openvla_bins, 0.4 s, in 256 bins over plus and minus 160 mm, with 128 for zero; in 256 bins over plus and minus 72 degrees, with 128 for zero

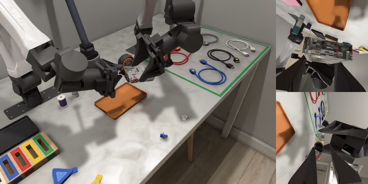R -60 -67 644, 84 -12 53, 15 -89 -43, 32. L 0 -65 674, -83 55 5, 45 73 -51, 60. Camera 513, -2 -76 -64

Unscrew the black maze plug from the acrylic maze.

127 133 132 172 122 157 0 129 128 129 129 128 127 168
